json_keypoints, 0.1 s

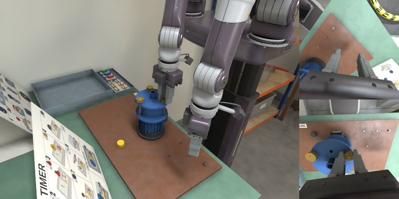R 365 55 200, 0 0 -100, -17 99 0, 24. L 415 267 179, 1 0 -100, 81 58 1, 46. Base. Camera 783 548 639, -48 -67 -57, -83 56 3
{"right": {"points": [365.2, 55.3, 320.4, 368.7, 33.2, 200.5, 361.3, 77.0, 200.4]}, "left": {"points": [414.6, 267.1, 298.8, 442.1, 286.6, 179.0, 388.3, 248.2, 178.7]}, "base": [0.0, 0.0, 0.000]}

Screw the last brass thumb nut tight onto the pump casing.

{"right": {"points": [364.8, 57.4, 320.6, 365.8, 47.0, 200.7, 363.2, 67.2, 200.6]}, "left": {"points": [414.4, 267.9, 298.7, 442.0, 287.3, 178.9, 388.1, 248.9, 178.5]}, "base": [0.1, 0.2, 0.000]}
